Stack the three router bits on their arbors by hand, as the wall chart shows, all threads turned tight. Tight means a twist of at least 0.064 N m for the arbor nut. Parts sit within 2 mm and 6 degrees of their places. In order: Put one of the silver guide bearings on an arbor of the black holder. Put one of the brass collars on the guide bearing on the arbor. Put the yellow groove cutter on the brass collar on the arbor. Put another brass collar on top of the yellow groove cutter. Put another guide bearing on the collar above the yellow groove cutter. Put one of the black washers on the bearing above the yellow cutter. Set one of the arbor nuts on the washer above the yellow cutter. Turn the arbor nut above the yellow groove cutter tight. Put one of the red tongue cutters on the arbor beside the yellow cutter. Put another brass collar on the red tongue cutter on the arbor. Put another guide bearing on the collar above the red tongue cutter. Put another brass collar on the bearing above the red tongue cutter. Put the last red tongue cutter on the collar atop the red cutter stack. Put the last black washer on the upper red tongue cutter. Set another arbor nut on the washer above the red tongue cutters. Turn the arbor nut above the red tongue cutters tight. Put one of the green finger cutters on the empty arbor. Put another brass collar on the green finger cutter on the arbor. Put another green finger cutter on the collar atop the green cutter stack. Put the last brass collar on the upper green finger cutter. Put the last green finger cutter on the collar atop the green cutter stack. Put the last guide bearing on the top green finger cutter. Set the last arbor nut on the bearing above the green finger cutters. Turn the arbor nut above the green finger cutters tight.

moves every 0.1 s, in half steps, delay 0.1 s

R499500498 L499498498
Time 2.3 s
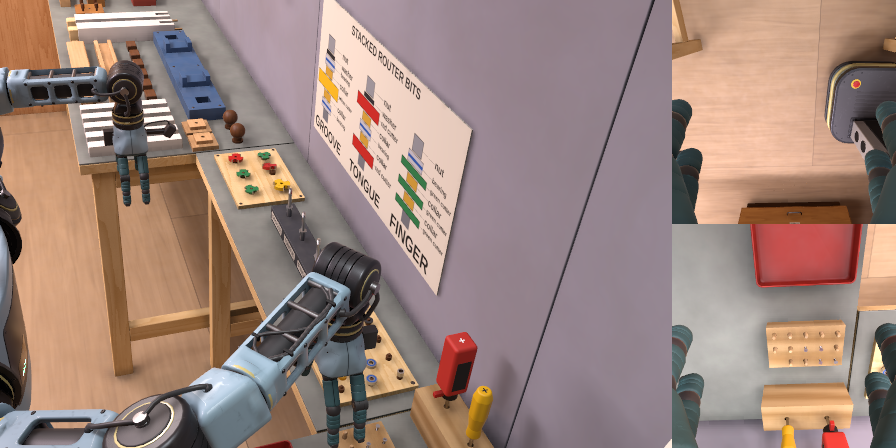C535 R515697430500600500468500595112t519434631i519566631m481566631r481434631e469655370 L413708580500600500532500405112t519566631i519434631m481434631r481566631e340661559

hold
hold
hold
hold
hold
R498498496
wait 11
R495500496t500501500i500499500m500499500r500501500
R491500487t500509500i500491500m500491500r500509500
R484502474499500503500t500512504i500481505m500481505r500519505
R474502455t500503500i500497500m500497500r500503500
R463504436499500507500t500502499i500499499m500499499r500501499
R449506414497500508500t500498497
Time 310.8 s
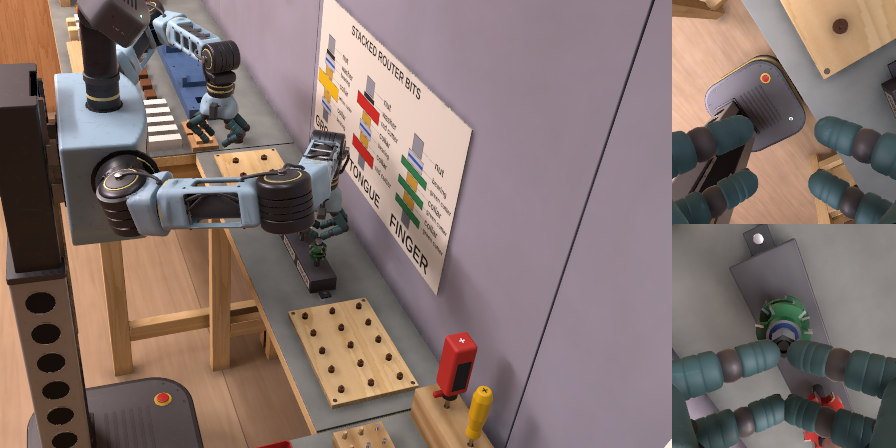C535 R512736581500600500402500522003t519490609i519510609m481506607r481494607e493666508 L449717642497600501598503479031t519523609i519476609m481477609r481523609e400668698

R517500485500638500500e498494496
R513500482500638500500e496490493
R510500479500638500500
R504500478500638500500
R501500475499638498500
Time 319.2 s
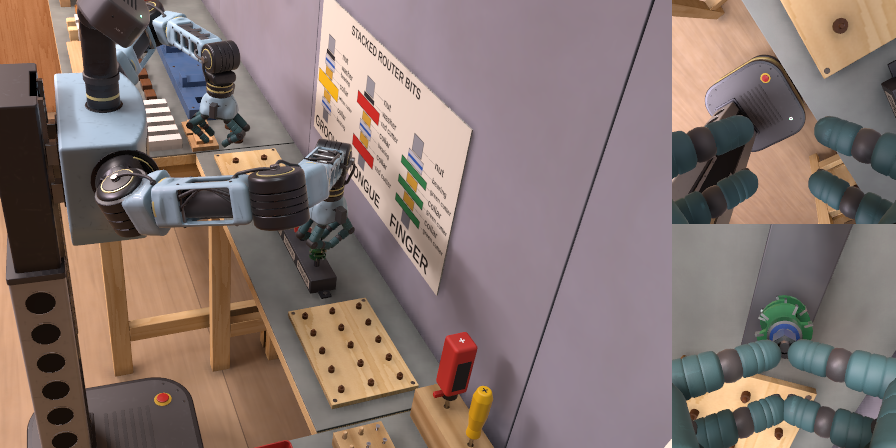C535 R514736572500600500589500545003t519491609i519510609m481506607r481494607e490660501 L449717642497600501598503479031t519523609i519476609m481477609r481523609e400668698

R476500497500638500500e495482503
R477500503500638500500e495480507
R479500507500638500500e497482511
R480500510500638500500e498482517
R482500514500634500500e498482519
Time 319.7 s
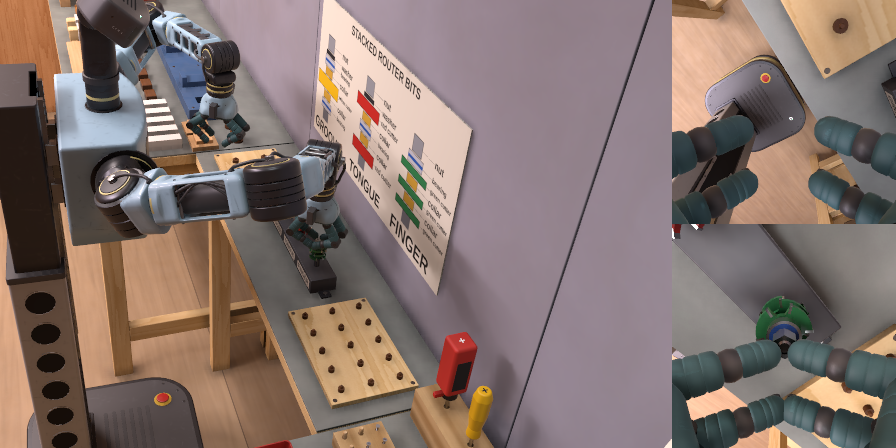C535 R509736572500600500585500448003t519491609i519510609m481506607r481494607e489656502 L449717642497600501598503479031t519523609i519476609m481477609r481523609e400668698

R486500512500612500500e498484519
R491500509501584502500e499488516
R494500505501550502500
hold
hold
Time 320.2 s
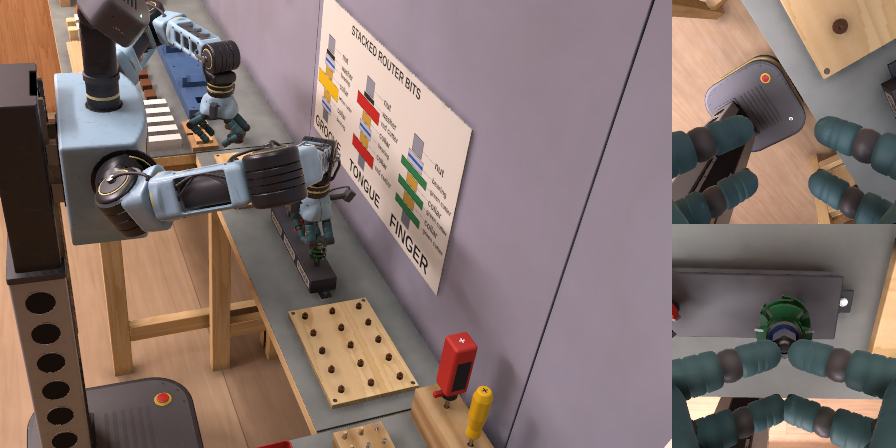C535 R507736575500600500533500405003t519491609i519510609m481506607r481494607e489654505 L449717642497600501598503479031t519523609i519476609m481477609r481523609e400668698

hold
hold
R498500496500496500500t500503498i500495497m500497498r500503498
R498500496500490500500t500499500i500499500m500499500r500499500
R499500494500476500500t500498500i500502500m500502500r500498500
R500500491500458500500t500495500i500505500m500504500r500496500
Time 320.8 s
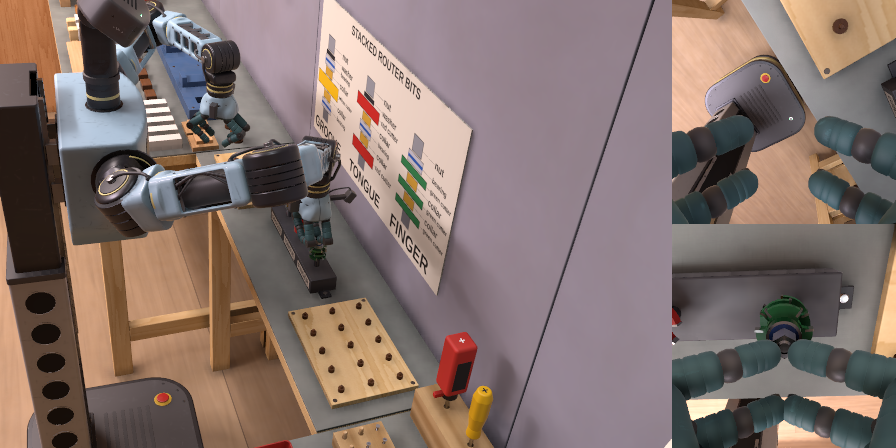C535 R507736574500600500535500406003t519490609i519510609m481506608r481493608e489654505 L449717642497600501598503479031t519523609i519476609m481477609r481523609e400668698

R505500488502422499500t500495500i500506500m500505499r500496499
R511500486500390500500i500503500m500506500r500495500e503518485
R515500486500368500500m500505501r500496501e503518485
R518498486500360500500r500497501e503518489
R520498492500358500500m500502501r500498501e504520491
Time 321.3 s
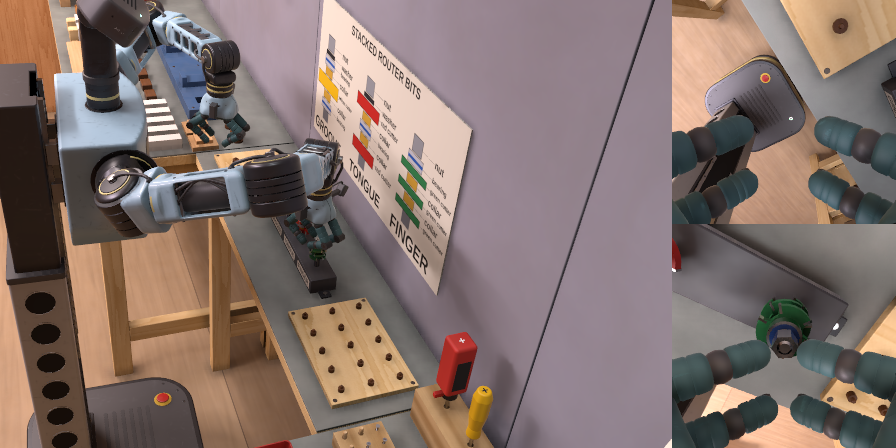C535 R509736572500600500586500449013t519485609i519515609m481513608r481487608e489657502 L449717642497600501598503479031t519523609i519476609m481477609r481523609e400668698

R522500495502358499500e506520499
R521500501500358500500m500501501
R521500505500356500500
R517498511500356500500e508518512
R516498514502356499500e508514516
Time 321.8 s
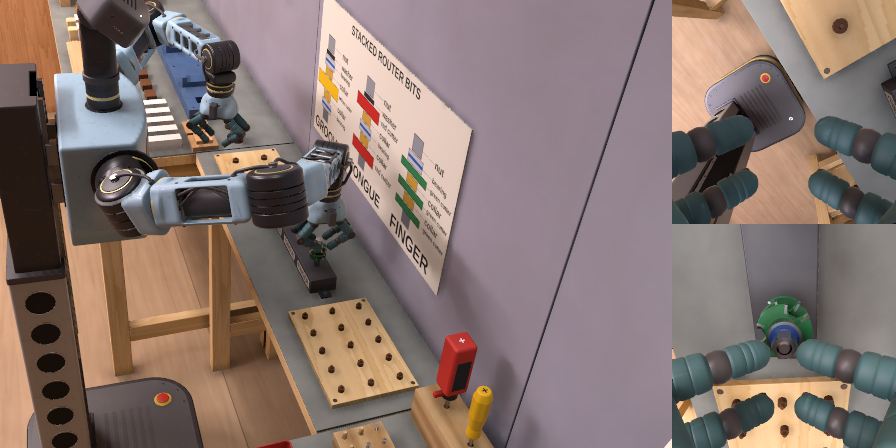C535 R514736572500600500586501550013t519485609i519515609m481514609r481486609e491662502 L449717642497600501598503479031t519523609i519476609m481477609r481523609e400668698

R511500517502358499500
R507500519502358499500
R501500520499358498500e508514520
R498498521499356498500e507514519
R493498522499356498500e506508520
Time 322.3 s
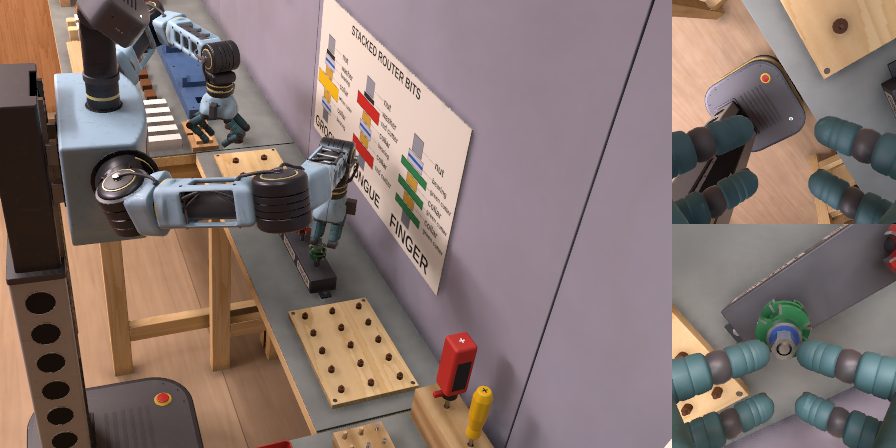C535 R516736576500600500499500600013t519485609i519515609m481514609r481486609e492665506 L449717642497600501598503479031t519523609i519476609m481477609r481523609e400668698

R489498519500358500500e506512515
R484500517500358500500e505510513
R482500514500362500500e504510507
R482500509500380500500e503508505
R485498506500408500500e502506504
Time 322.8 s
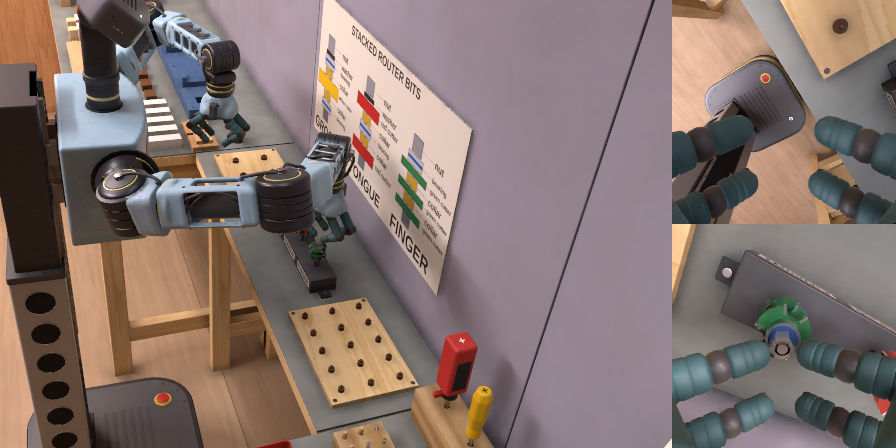C535 R514736580500600500413500549013t519485609i519515609m481514609r481486609e493667508 L449717642497600501598503479031t519523609i519476609m481477609r481523609e400668698

R489498501500444500500
hold
hold
R499500498
hold
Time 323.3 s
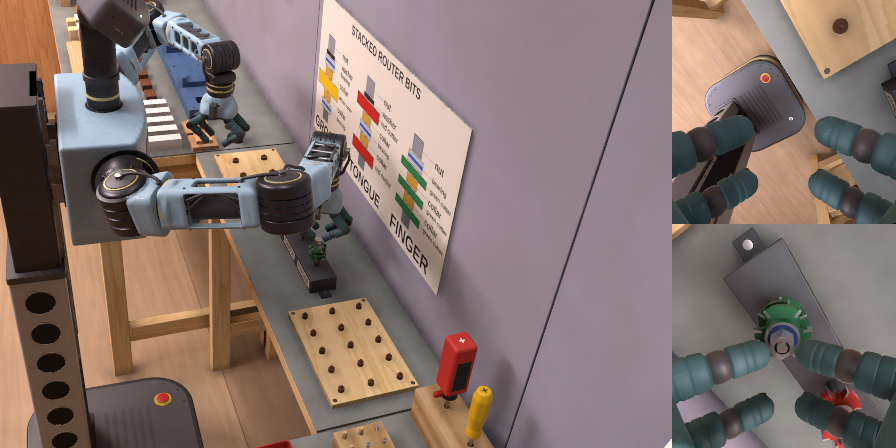C535 R512736581500600500402500518013t519485609i519515609m481514609r481486609e493667508 L449717642497600501598503479031t519523609i519476609m481477609r481523609e400668698

hold
Rt500505500i500495500m500495500r500505500
R499498498500502500500
R499498498500506500500t500505500i500495500m500495500
R501498497500512500500t500505500i500495500m500495500r500505500
R504500498500526500500t500505500i500495500m500495500r500505500
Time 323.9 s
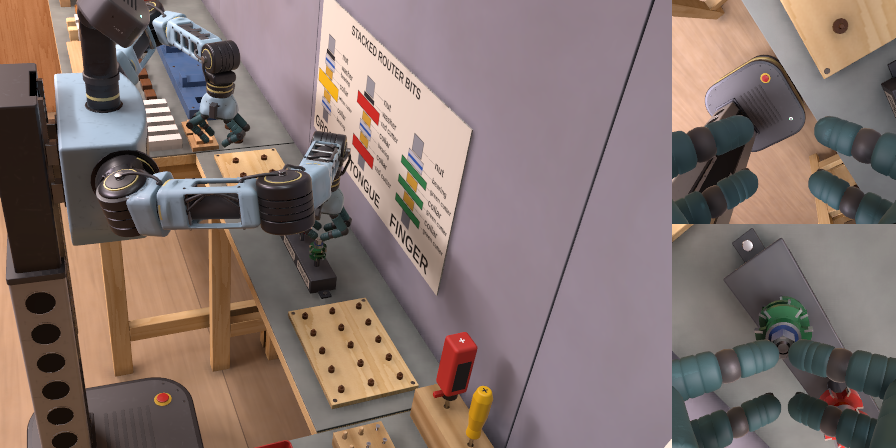C535 R512736581500600500402500521003t519490609i519510609m481509609r481491609e493667508 L449717642497600501598503479031t519523609i519476609m481477609r481523609e400668698

R505500497500544500500t500500499i500499500m500495500
R508502494502572499500t500503497i500494496m500496497r500503498
R511502490502600499500t500509492i500486488m500489489r500510490e498494496
R512502485502624499500t500514487i500481481m500483481r500517482e496488493
R512502480500638500500t500515486i500479479m500483481r500517482e496488493
